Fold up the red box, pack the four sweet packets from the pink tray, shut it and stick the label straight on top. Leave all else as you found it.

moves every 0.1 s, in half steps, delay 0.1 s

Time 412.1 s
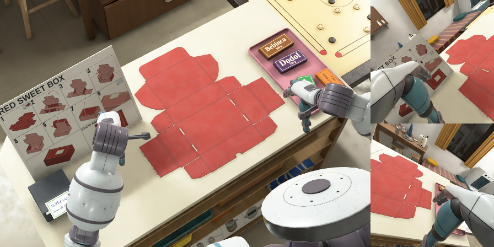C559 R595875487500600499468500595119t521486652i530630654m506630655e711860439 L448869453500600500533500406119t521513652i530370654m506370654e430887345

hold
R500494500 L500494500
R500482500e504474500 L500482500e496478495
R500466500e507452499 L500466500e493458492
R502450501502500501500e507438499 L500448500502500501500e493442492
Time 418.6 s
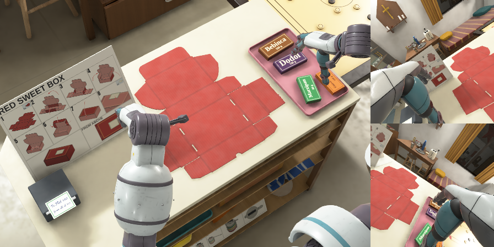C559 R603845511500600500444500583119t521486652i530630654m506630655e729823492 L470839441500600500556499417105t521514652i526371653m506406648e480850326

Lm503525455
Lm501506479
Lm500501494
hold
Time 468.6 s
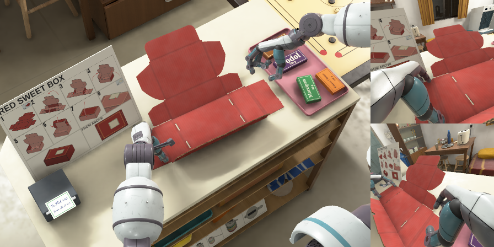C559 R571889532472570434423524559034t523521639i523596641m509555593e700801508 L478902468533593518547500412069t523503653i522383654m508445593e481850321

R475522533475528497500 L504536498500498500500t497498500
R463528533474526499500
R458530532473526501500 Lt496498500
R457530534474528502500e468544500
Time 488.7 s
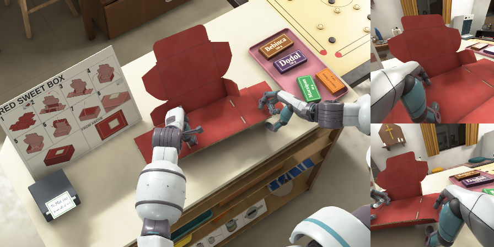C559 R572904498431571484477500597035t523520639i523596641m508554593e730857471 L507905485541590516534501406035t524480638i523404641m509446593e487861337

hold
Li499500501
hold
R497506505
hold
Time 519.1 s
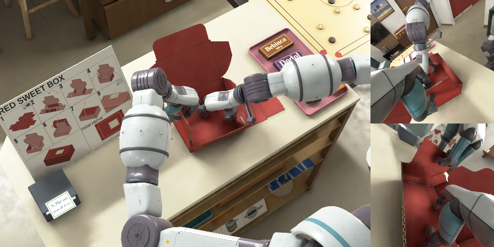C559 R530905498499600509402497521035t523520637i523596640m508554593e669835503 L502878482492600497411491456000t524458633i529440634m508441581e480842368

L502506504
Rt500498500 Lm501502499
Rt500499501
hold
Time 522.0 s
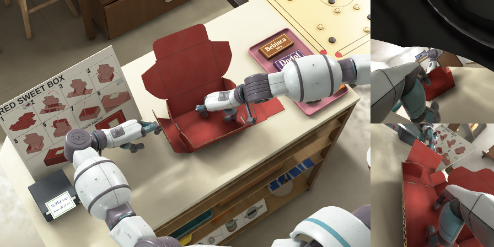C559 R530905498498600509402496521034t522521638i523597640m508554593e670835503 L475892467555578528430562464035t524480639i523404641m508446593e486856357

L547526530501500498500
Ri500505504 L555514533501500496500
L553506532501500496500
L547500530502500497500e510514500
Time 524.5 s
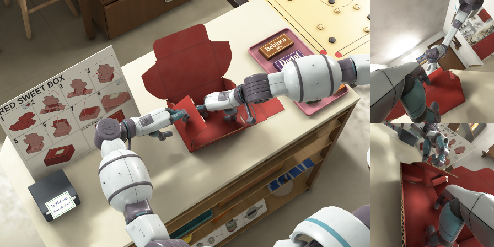C559 R530905497499600509402497521033t522522638i523597641m508554593e670835503 L497888478558575530433566466035t524480639i523404641m508446593e491863358

R506486502497500493500t502504495i502495495
R511458502496500495500i502490494e506468512
R515428503494500501500t501503498i501494496e519458515
R525420503492502504500i500497499e531458514
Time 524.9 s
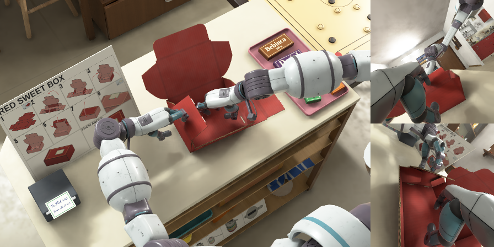C559 R532898498500600507402498521026t524526633i525589635m508554593e672830505 L496889479558575530433566466035t524480639i523404641m508446593e491863358

R528424505492500504500t500501500i500497500
R526432511492496504500t500502500
R523450516495488504500t500503500 L500504500
R521472519498478503500t501504499i501497499
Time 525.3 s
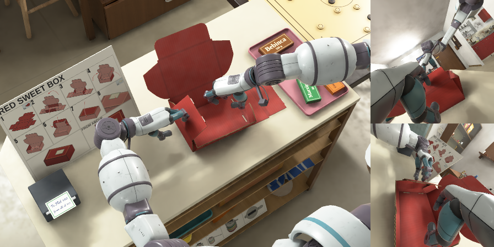C559 R537884499496600503402496518022t524528634i525586635m508554593e680824507 L496888479558575530433566466035t524480639i523404641m508446593e491863358

R519486525501470503500t501510497i501490496m501500497
R520494528501464503500t500502500i500499500m501500500
R520498531502462504500t500502500i500499500m500500499
R520498531502462504500t500497501i499505502m500500502
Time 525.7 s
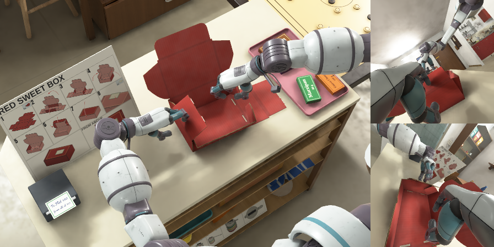C559 R541881504493600503400493494015t524533633i526582634m509554592e685819508 L496889479558575530433566466035t524480639i523404641m508446593e491863358

R518498530502462504500e512490501
R518498530502462504500e507494500
R518498530504464505500e504502498
R517500529503466502500e499508497 Li500501500
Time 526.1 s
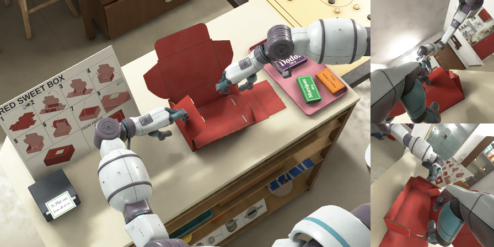C559 R545880510489599503406490468018t524531633i525585635m509554593e687818507 L496889479558575530433566466035t524480639i523404641m508446593e491863358

R513500523503472502500e497508498
R509500516502480501500e496506499
R505502506502490501500
R502502501500496500500
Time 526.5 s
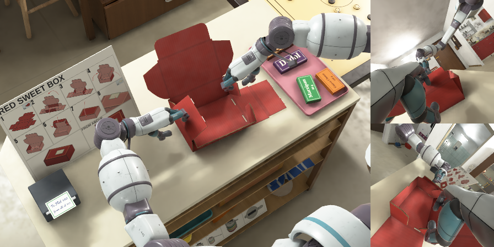C559 R547880514486599503412489454018t524531633i525585635m509554593e686820507 L496889479558575530433566466035t524480639i523404641m508446593e491863358

hold
hold
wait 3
R502500497
hold
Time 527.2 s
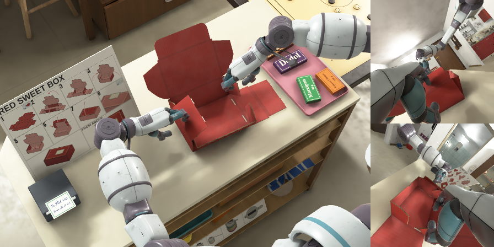C559 R547880514486599503412489454018t524531633i525585635m509554593e686820507 L496889479558575530433566466035t524480639i523404641m508446593e491863358

hold
hold
R499504509495500497500t500501500i500499500
R498508518490500493500t500502500i500498500m500500499
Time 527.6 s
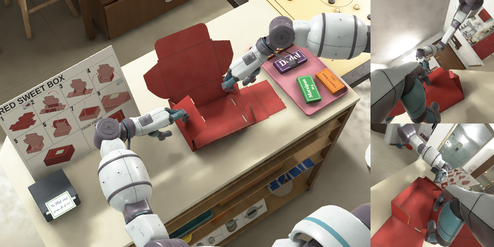C559 R547880513487599503412489454018t524531633i525585635m509554593e686820507 L496889478558575530433566466035t524480639i523404641m508446593e491863358

R493512532482500490500t500501500i500499500m499500500 Li500501501
R489518541476498489500t500501500i500498500
R488520550473498486500i500500501
R488522550473498483500i500499500
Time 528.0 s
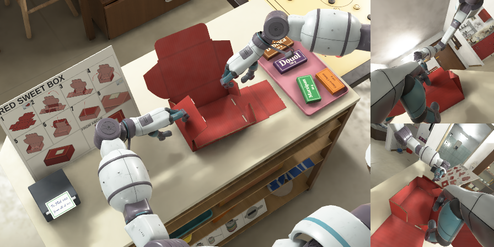C559 R546882519493599489411489455016t524533633i526583635m508554593e676823507 L496889478558575530433566466035t524480639i523404641m508446593e491863358

R489520541477500487500t500504500i501496500m501500500
R491524528482500490500i501495500e446504497
R498530511t500504500i501495500 Li500501499
R498532499498500496500i500496500
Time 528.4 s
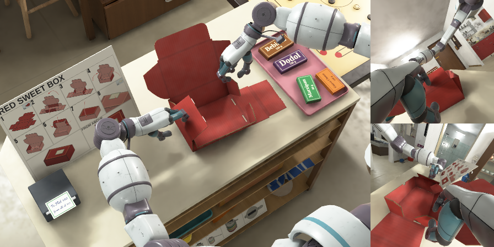C559 R545887526501597474411489456010t524536633i526579635m509554593e665825507 L496889478558575530433566466035t524480639i523404641m508446593e491863358

R501534491t500502500
R500532493t500502500 Li500501500
R502526494t500499500
R501518496t500500499i501497499m500500499
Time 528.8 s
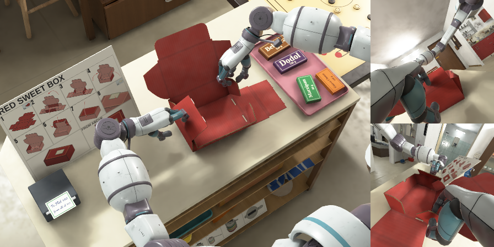C559 R545893525502596474411490456006t525539633i526576635m509554593e665828506 L496889479558575530433566466034t524480639i523405640m508446593e491863358

R499508497t499500500i500500499m500500501
R501508498t500501500i500499500m500500501
Rt500502501i500502501m499501502
Rt500503501i500497501
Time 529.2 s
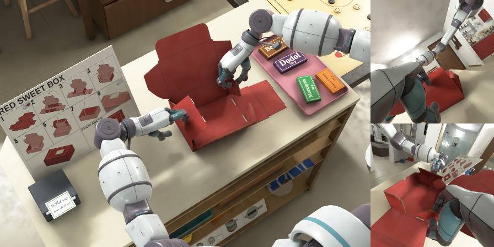C559 R545894524502597474411490456005t524539633i527575635m509554591e665828506 L496889478558575530433566466034t524480639i523405640m508446593e491863358

Rt500505500i500495500 Li500500501
Rt500505500m500500502
Rt500504500i501495500
Rt500503500i501495500
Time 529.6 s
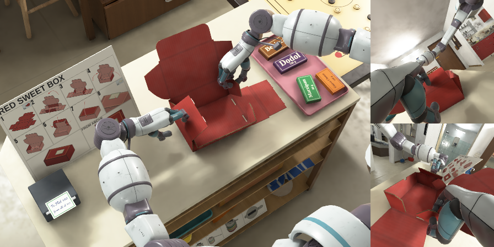C559 R545894524502597474411490456000t524544633i527571635m508554591e665828506 L496889478558575530433566466035t524480639i523404641m508446593e491863358

Rt500503500i501495500
Rt500504500i500499500 Li500500499
Rt500504500i500501500
Rt501505497i501494497m500501500
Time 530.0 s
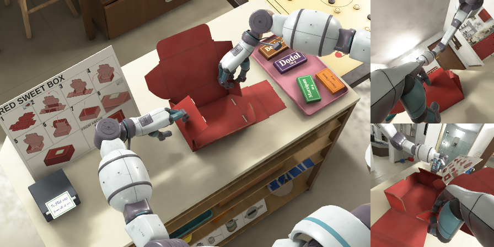C559 R545894524502597474411490456000t524547634i528568636m508554591e665828506 L496889478558575530433566466035t524480639i523404641m508446593e491863358

Rt501510493i502487492m500500497
Rt502515490i503482489m500500496 Li500499501
Rm500500496
Rm500500496
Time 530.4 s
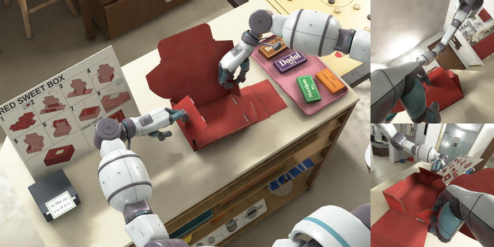C559 R545894524502596474411490456000t525548632i528566635m508554588e665828505 L496889478558575530433566466035t524480639i523404641m508446593e491863358

Rm500500496
Rm500500496
R502504497506500502500m500500496
R503504492514500507500
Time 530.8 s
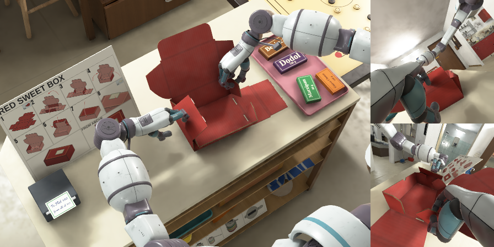C559 R545894524502597474411490456000t525548632i529566635m508554583e666828506 L496889478558575530433566466035t524480639i523404641m508446593e491863358

R507506486524500511500m500501497 Li500501500
R509508480530500516500e565494504
R511512476535500519500e572492501 Li499501500
R511514476535498519500
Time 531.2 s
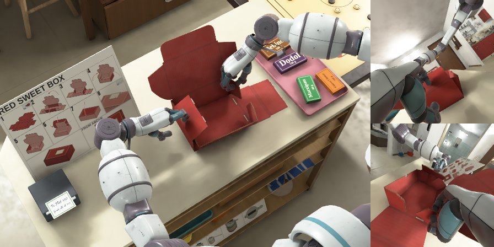C559 R546895522493599491411490455000t525548632i529566635m508555580e677827506 L496889478558575530433566466035t524480639i523404641m508446593e491863358

R509516477535498519500
R509520477535500519500
R509522477535500519500
R506524480535498519500
